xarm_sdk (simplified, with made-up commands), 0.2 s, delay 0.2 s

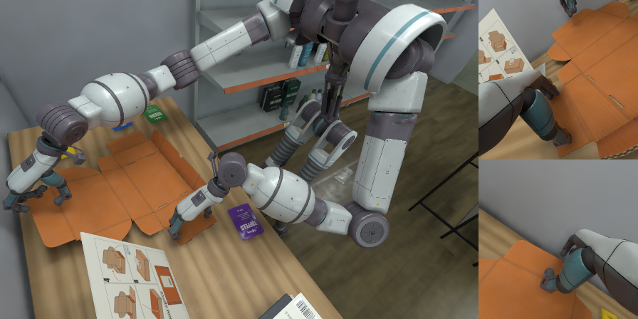R 969 -78 888, 1 0 -100, 100 9 1, 26, tips 45 34 138, 24 109 142, 8 53 106. L 624 133 802, 1 1 -100, -100 -8 -1, 96, tips 21 0 153, 30 -116 155, 6 -116 154. Base. Camera 804 499 1562, -46 -51 -73, -83 54 14
right.set_servo_cartesian([968.8, -78.4, 888.3, 179.7, 0.0, 95.2])
right.set_gripper_position(187)
right.move_thumb(44.7, 34.4, 137.9)
right.move_index(24.1, 108.5, 141.9)
right.move_middle(7.8, 53.5, 106.4)
left.set_servo_cartesian([624.4, 133.1, 802.2, -179.4, 0.3, -85.2])
left.set_gripper_position(682)
left.move_thumb(21.1, 0.2, 153.1)
left.move_index(30.2, -115.9, 154.8)
left.move_middle(5.8, -115.6, 154.3)
base.move(0.0, 0.0, 0.0)

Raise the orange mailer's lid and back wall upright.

right.set_servo_cartesian([969.9, -78.0, 887.7, 179.7, 0.0, 95.2])
right.set_gripper_position(222)
right.move_thumb(74.6, 127.4, 90.9)
right.move_index(36.3, 172.6, 124.3)
right.move_middle(6.3, 183.4, 132.0)
left.set_servo_cartesian([623.3, 133.3, 794.3, -181.2, 0.3, -85.4])
left.set_gripper_position(684)
left.move_thumb(21.2, -0.1, 153.3)
left.move_middle(5.0, -116.8, 155.7)
base.move(0.1, 0.1, 0.0)
